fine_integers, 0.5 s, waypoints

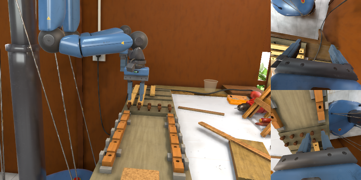R 368 -232 100, 0 -1 -100, -98 22 0, 35. L 364 305 137, 0 -1 -100, 21 98 -1, 94. Base. Camera 241 -1128 349, 13 96 -24, 99 -13 4
36836,-23154,10009,19550,-24476,115,3513,36362,30459,13732,-3386,-31206,94,9358,0,0,0

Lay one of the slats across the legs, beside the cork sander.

40898,-11356,9322,19590,-24543,17,3513,36392,30480,13737,-3386,-31209,105,9358,-8,9,1
